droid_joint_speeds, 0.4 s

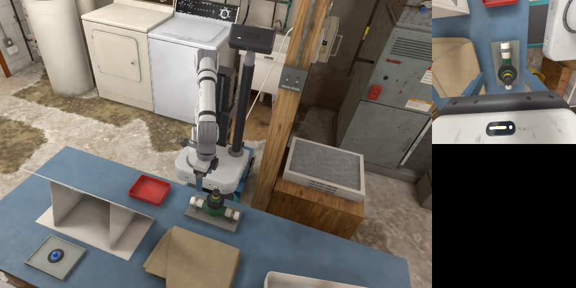R joints -22 -4 112 0 72 113, 410 144 201, 1 0 -100, -100 0 -1, 89. Torso joints 351. Base. Camera 1112 390 1013, -73 -22 -65, -34 94 7

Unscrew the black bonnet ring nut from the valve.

[-0.26, 0.10, -0.01, -0.02, -0.07, 1.86, 0.22, 0.000, 0.000, 0.000, 0.000]
